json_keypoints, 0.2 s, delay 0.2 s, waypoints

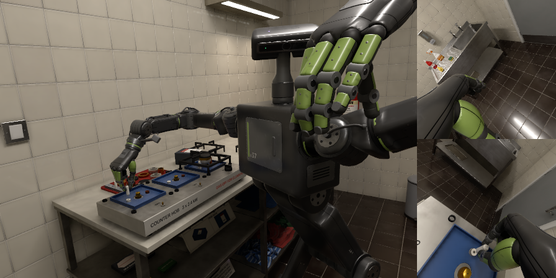R 446 -343 988, 0 0 -100, 91 42 0, 0, tips 15 37 124, 16 59 125, 7 45 63, -10 43 56, -22 42 51. L 325 427 1301, 0 0 -100, -100 0 0, 96, tips 15 12 123, 21 -106 124, 4 -106 125, -13 -107 122, -28 -104 102. Base. Camera 598 635 1350, -44 -87 -21, -88 46 -6
{"right": {"points": [445.4, -342.9, 1107.7, 436.6, -347.4, 987.7, 454.7, -339.0, 987.7], "thumb": [15.1, 37.2, 124.3], "index": [15.7, 59.0, 125.4], "middle": [6.8, 45.3, 62.7], "ring": [-10.4, 42.5, 55.9], "little": [-21.8, 41.6, 50.9]}, "left": {"points": [325.5, 427.5, 1421.2, 267.4, 427.3, 1301.3, 383.4, 427.3, 1301.2], "thumb": [15.0, 12.0, 123.1], "index": [21.1, -105.7, 124.2], "middle": [4.0, -106.2, 125.3], "ring": [-12.5, -106.9, 121.5], "little": [-28.1, -104.4, 102.2]}, "base": [0.0, 0.0, 0.000]}

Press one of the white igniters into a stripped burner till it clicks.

{"right": {"points": [442.4, -344.9, 1101.5, 436.3, -347.9, 981.2, 455.0, -339.2, 981.8], "thumb": [16.0, 48.3, 120.0], "index": [17.6, 47.5, 121.6], "middle": [6.7, 45.3, 62.7], "ring": [-9.7, 42.1, 56.1], "little": [-21.4, 41.5, 50.8]}, "left": {"points": [325.7, 427.6, 1421.1, 267.7, 427.4, 1301.2, 383.7, 427.5, 1301.1]}, "base": [0.1, -0.2, 0.000]}
